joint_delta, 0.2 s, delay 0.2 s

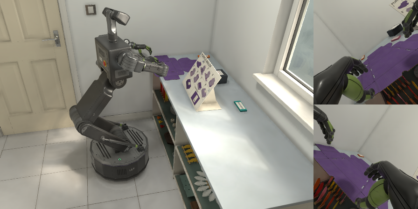R joints 64 -6 -101 101 -5 -100 100, 425 158 839, 52 11 -85, 85 7 52, 64, tips 15 7 125, 21 86 125, 4 86 125, -12 86 122, -27 87 110. L joints -1 32 25 105 77 -61 -41, 479 366 841, 45 -26 -86, -76 39 -52, 50, tips 16 -19 124, 21 -81 126, 4 -86 126, -12 -85 122, -27 -87 109. Torso joints 353. Base. Camera -624 -1726 1905, 41 71 -56, 87 -50 1

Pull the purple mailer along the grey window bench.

R432494453491307502480481t501514499i500490500m500492499r500492500l500493500 L467431556470656497312499t499502500i500503500m500508500r500507500l500507500 T501 B500500500
